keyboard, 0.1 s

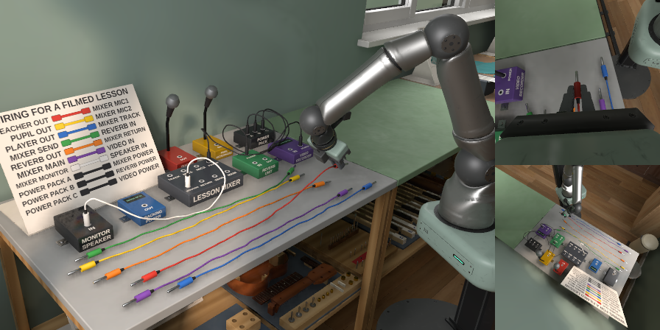R 283 611 1299, 44 76 48, 65 10 -75, 13. Base. Camera 687, 1 43 90, 100 -3 0

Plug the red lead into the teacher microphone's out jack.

> r1 w1 x12
